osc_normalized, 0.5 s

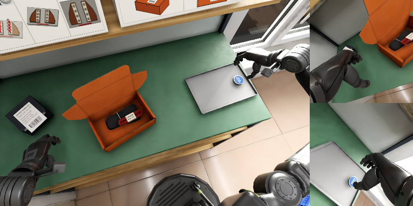R 421 -525 981, 3 0 -100, 100 -8 3, 65, tips 15 7 124, 21 86 125, 4 87 125, -13 87 121, -27 88 110. L 567 258 990, -4 -11 -99, -96 28 1, 73, tips 15 -3 124, 21 -91 126, 4 -91 125, -12 -91 122, -28 -93 108. Base. Camera 308 65 1652, 29 -26 -92, -61 -79 3

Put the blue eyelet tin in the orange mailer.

[-0.064, -0.182, 0.003, 0.000, 0.000, 0.000, -0.35, 0.000, 0.000, 0.000, 0.000, 0.000, 0.000, 0.000, 0.000, 0.000, 0.000, 0.000, 0.000, 0.000, 0.000, 0.000, -0.001, -0.003, 0.001, 0.000, 0.000, 0.000, -0.52, 0.000, 0.000, 0.000, 0.000, 0.000, 0.000, 0.000, 0.000, 0.000, 0.000, 0.000, 0.000, 0.000, 0.000, 0.000, 0.000, 0.000, 0.000]
